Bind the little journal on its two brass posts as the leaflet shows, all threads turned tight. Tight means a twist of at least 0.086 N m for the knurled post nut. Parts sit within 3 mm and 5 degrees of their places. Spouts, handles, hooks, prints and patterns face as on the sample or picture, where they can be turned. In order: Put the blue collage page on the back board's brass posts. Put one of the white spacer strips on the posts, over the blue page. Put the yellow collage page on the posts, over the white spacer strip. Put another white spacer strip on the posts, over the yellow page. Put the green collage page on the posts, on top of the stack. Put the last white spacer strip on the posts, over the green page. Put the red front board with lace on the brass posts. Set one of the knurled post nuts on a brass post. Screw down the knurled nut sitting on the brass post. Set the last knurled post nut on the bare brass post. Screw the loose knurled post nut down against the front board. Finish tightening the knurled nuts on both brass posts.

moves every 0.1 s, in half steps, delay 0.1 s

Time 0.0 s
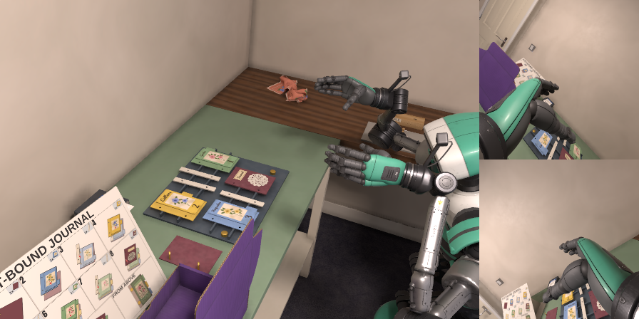C534 R576644557419508442442470576096t515488623i521606624m504606625r487607622l472604602e647710622 L573643484443511581581523554096t515512623i521394624m504394625r487393622l472396602e609710405

hold
R502494499 L502494499
R504484500e491502487 L504484500e497496511
R506472499501500502500e488498477 L506472499501500502500e498490517
R508460498e495488473 L508460498e506480515
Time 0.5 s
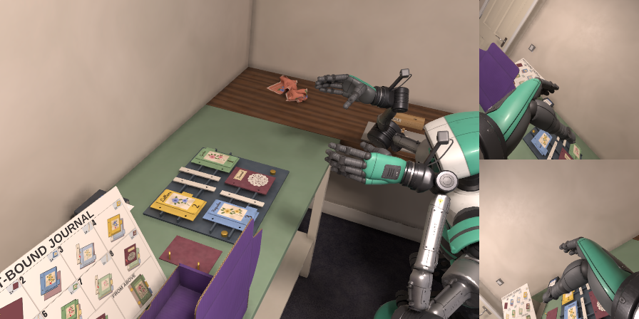C534 R576642557419507441442470576096t515488623i521606624m504606625r487607622l472604602e646710621 L573641484443510581581523554096t515512623i521394624m504394625r487393622l472396602e608709406

R506456499e500480473 L506456499e510472515
R504446498e501468472 L504446498e509462518
R502444499e501466472 L502446499e507460519
R500448500500500500500e502466474 L500448500500500500500e510462515
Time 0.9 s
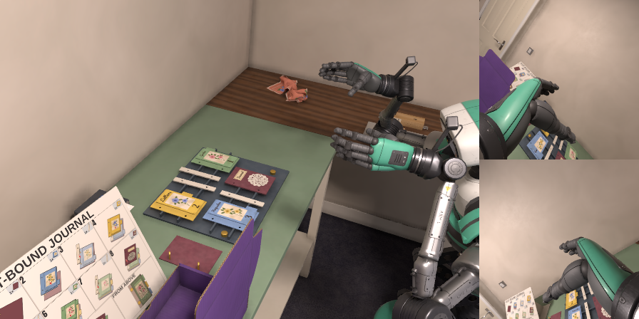C534 R577631557419507441442469576096t515488623i521606624m504606625r487607622l472604602e645706615 L574630483443509581581524554096t515512623i521394624m504394625r487393622l472396602e609703410

R498454501e510468479 L500454500e514464511
R500458500e513468482 L500458500e515466508
R500456500e511466483 L500456500e515464508
R500458500e511468483 L500458500e515466508
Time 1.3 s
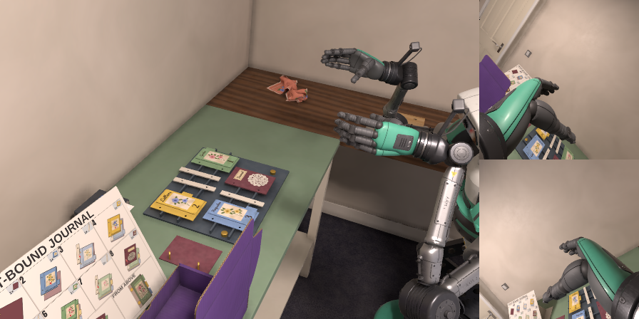C534 R577621557419507441442469576096t515488623i521606624m504606625r487607622l472604602e647698610 L574620483443509582581524554096t515512623i521394624m504394625r487393622l472396602e612695412

R500458500e511466483 L498460501e515466508
R500458500e510466481 L498458501e514464511
R498456501e510466481 L500456500e513464511
R498460501e511466483 L500458500e514466511
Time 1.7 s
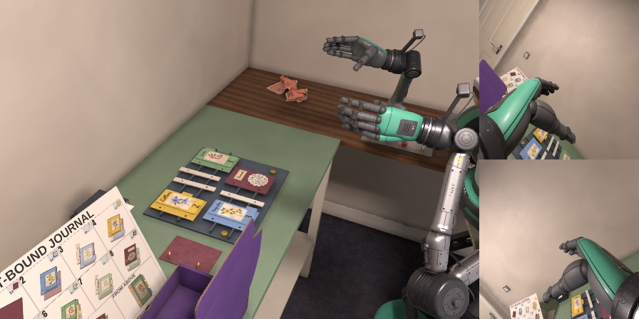C534 R577612557419507442443469576096t515488623i521606624m504606625r487607622l472604602e649691607 L574611484443509582581524554096t515512623i521394624m504394625r487393622l472396602e615688414

R498460501e511466483 L498460501e514466509
R500460500e509466482 L498462501e513466511
R498460501e508466480 L500460500e511466512
R497460499e505466479 L498460501e510466515
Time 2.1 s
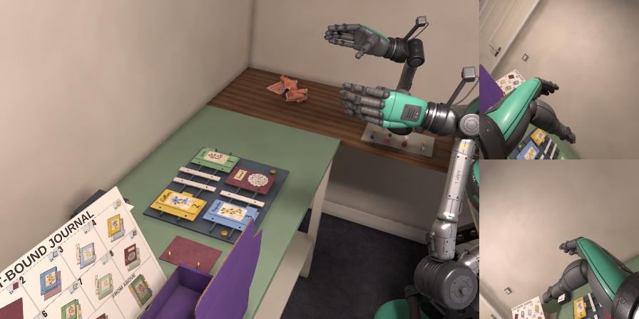C534 R577603557419507442443469576096t515488623i521606624m504606625r487607622l472604602e651684603 L574603484443509582581524554096t515512623i521394624m504394625r487393622l472396602e618680416

R497460499e504466478 L498458501e508466516
R498462501e504468478 L498462501499500498500e508468516
R498464501499500498500e504470478 L497464499e508468516
R498464501e502470474 L497464499e508472520
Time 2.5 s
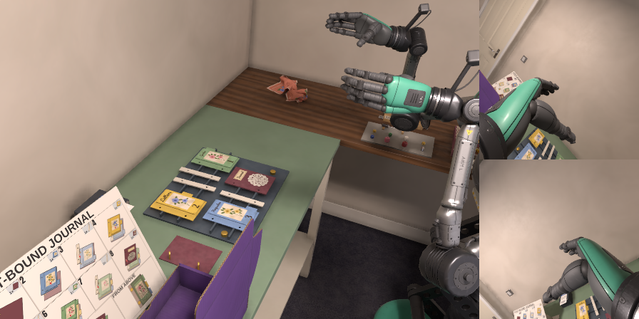C534 R576596557419507442443469576096t515488623i521606624m504606625r487607622l472604602e652677599 L574596484443510582581524554096t515512623i521394624m504394625r487393622l472396602e620674419

R498466501e504474473 L497466499e511476521
R497476499e508482471 L498476501e513482520
R497488499e501494472 L496488502e508494520
R498498501e498504479 Le501504520
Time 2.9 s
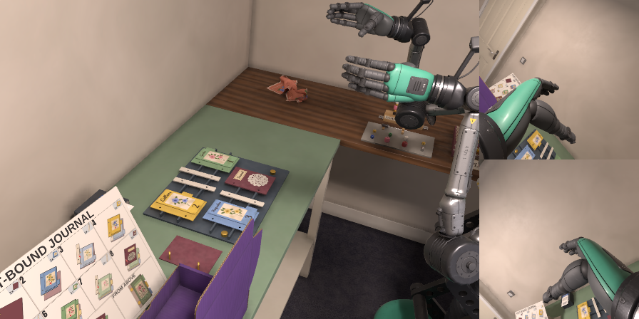C534 R576589557419507441442470576096t515488623i521606624m504606625r487607622l472604602e653672593 L573589484443510582581523554096t515512623i521394624m504394625r487393622l472396602e622669423

R496502502e494504489
hold
hold
R504494498500500500500
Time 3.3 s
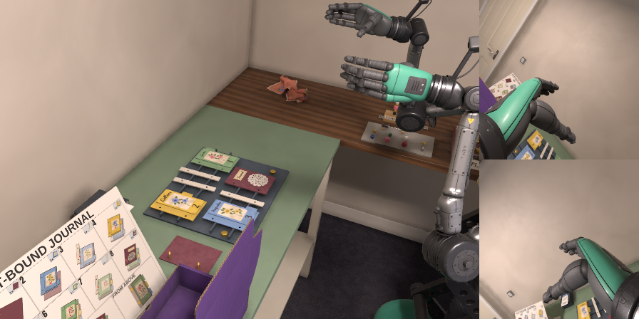C534 R575590558419507442442470576096t515488623i521606624m504606625r487607622l472604602e653673591 L572589484443510581581523554096t515512623i521394624m504394625r487393622l472396602e622670426

R504496498
L502498499 B503501502
B507503506
L497500499499500498500 B512504510
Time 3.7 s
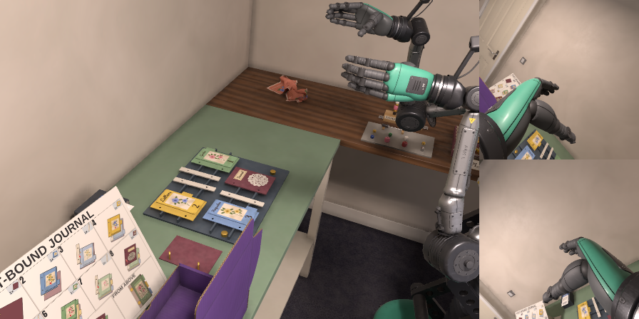C534 R575589557419507441442470576096t515488623i521606624m504606625r487607622l472604602e652673590 L573589484443510581581524554096t515512623i521394624m504394625r487393622l472396602e622670426

B516506513
B520507516
B524509520
B528510523
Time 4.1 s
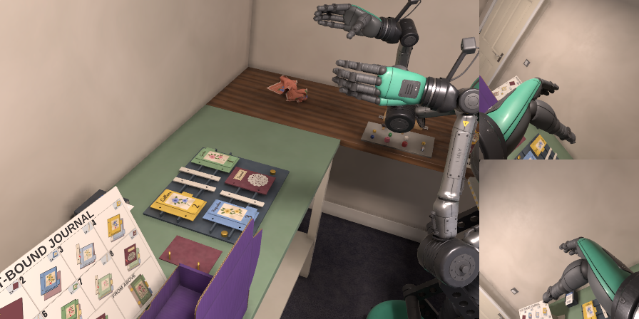C534 R565590551422507438439470573096t515488623i521606624m504606625r487607622l472604602e642673588 L566589477439511579579523557096t515512623i521394624m504394625r487393622l472396602e618669422

B531511525
B533512527
B536513529
B538514531
